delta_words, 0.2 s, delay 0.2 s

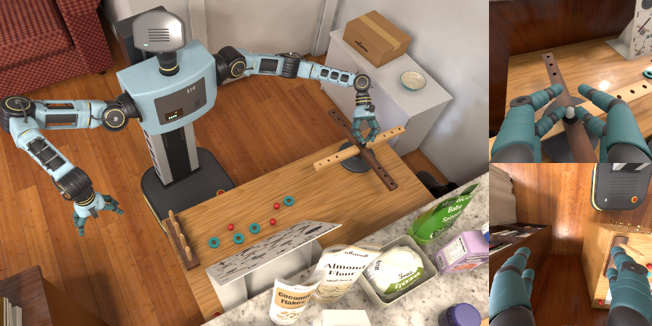R -442 1156 533, 0 100 0, 83 0 56, 112, tips 19 -66 131, 19 66 131, -19 66 131, -19 -66 131. L 506 1261 931, 8 56 -83, -100 -1 -10, 20, tips 18 18 131, 19 -19 131, -19 -14 129, -19 14 129. Base. Camera 2087, 2 84 54, 100 -2 0

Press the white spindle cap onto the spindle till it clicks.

R right 0 L right 1 up 10 away 1 tipaway 0 open 1t500500500i500500500m500503500r500497500 B500500500
